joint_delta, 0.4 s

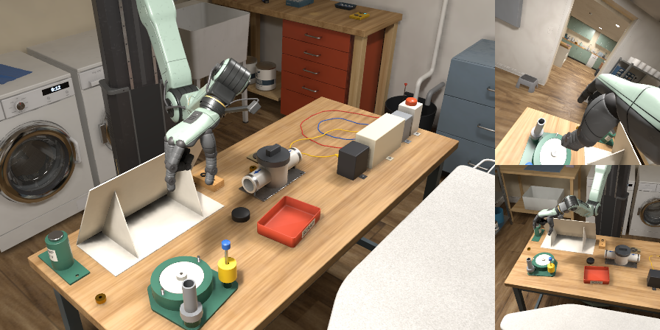R joints 0 24 105 -50 -101 63, 654 -160 1188, 23 -21 -95, 12 -96 25, 56, tips 20 4 149, 20 106 150, 8 53 90, -14 48 80. Torso joints 832. Base. Camera 1539 -531 1819, -73 43 -53, 51 86 -1

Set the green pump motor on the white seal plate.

R609378682603628292488t500507500i500494500m500500498r500500498 B500500500
